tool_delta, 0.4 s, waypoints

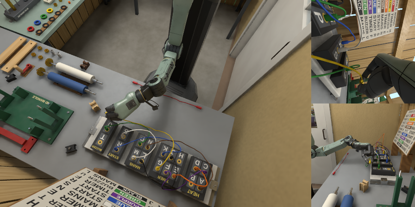R -201 731 267, -80 60 6, -40 -45 -80, 1, tips 18 41 149, 21 69 151, 8 53 80, -13 50 71. Base. Camera 852, 2 91 41, 100 -2 0

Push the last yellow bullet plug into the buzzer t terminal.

R480538479515532503499t503517495i503484494m500501497r500501497 B500500500
